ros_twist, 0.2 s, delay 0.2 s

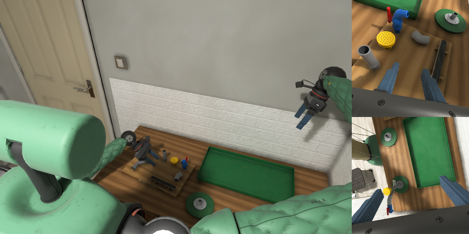R 784 -584 1247, -17 32 -93, 98 -6 -20, 110. L 709 87 852, 3 -73 -68, -100 -3 -1, 44. Camera -123 -344 1854, 76 27 -59, 32 -95 -2

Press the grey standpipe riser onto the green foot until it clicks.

right_twist: {linear: {x: -0.001, y: 0.002, z: 0.002}, angular: {x: 0.00, y: 0.00, z: 0.00}}
right_gripper: {position: 0.110}
left_twist: {linear: {x: 0.134, y: -0.004, z: -0.024}, angular: {x: -0.10, y: -0.02, z: 0.40}}
left_gripper: {position: 0.044}
